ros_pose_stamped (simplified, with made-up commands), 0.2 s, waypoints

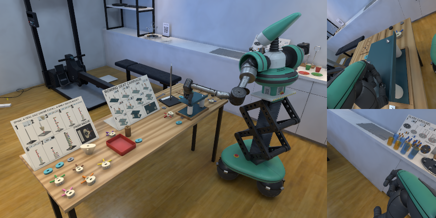R 546 -363 169, 27 22 -94, 64 -77 1, 34, tips 16 13 110, 15 80 110, 6 44 74, -10 40 66, -21 39 60. L 235 585 122, 0 0 -100, -75 66 0, 2, tips 18 -35 106, 18 -60 108, 7 -43 74, -10 -40 66, -21 -39 60. Base. Camera -1009 1512 940, 76 -43 -49, -49 -87 1
right_pose: {position: {x: 0.5460, y: -0.3631, z: 0.1694}, orientation: {x: -0.926, y: -0.334, z: -0.166, w: 0.057}}
right_gripper: {position: 0.0339}
right_thumb: {thumb_x: 0.0155, thumb_y: 0.0129, thumb_z: 0.1097}
right_index: {index_x: 0.0152, index_y: 0.0800, index_z: 0.1103}
right_middle: {middle_x: 0.0061, middle_y: 0.0438, middle_z: 0.0744}
right_ring: {ring_x: -0.0100, ring_y: 0.0400, ring_z: 0.0659}
right_little: {little_x: -0.0210, little_y: 0.0393, little_z: 0.0596}
left_pose: {position: {x: 0.2348, y: 0.5846, z: 0.1223}, orientation: {x: 0.412, y: -0.911, z: 0.001, w: 0.000}}
left_gripper: {position: 0.0020}
left_thumb: {thumb_x: 0.0175, thumb_y: -0.0346, thumb_z: 0.1063}
left_index: {index_x: 0.0181, index_y: -0.0599, index_z: 0.1078}
left_middle: {middle_x: 0.0066, middle_y: -0.0433, middle_z: 0.0741}
left_ring: {ring_x: -0.0098, ring_y: -0.0399, ring_z: 0.0660}
left_little: {little_x: -0.0213, little_y: -0.0392, little_z: 0.0597}
base: {forward: 0.0000, left: 0.0000, turn_left: 0.000}

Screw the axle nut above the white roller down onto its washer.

right_pose: {position: {x: 0.5465, y: -0.3627, z: 0.1692}, orientation: {x: -0.926, y: -0.334, z: -0.166, w: 0.057}}
right_gripper: {position: 0.0340}
right_thumb: {thumb_x: 0.0156, thumb_y: 0.0130, thumb_z: 0.1097}
right_index: {index_x: 0.0152, index_y: 0.0799, index_z: 0.1102}
right_middle: {middle_x: 0.0063, middle_y: 0.0437, middle_z: 0.0748}
right_ring: {ring_x: -0.0100, ring_y: 0.0401, ring_z: 0.0652}
right_little: {little_x: -0.0215, little_y: 0.0393, little_z: 0.0589}
left_pose: {position: {x: 0.2364, y: 0.5834, z: 0.1217}, orientation: {x: 0.220, y: -0.976, z: 0.001, w: 0.001}}
left_gripper: {position: 0.0000}
left_thumb: {thumb_x: 0.0196, thumb_y: -0.0507, thumb_z: 0.0968}
left_index: {index_x: 0.0211, index_y: -0.0452, index_z: 0.0982}
left_middle: {middle_x: 0.0066, middle_y: -0.0430, middle_z: 0.0718}
left_ring: {ring_x: -0.0098, ring_y: -0.0404, ring_z: 0.0635}
left_little: {little_x: -0.0204, little_y: -0.0392, little_z: 0.0571}
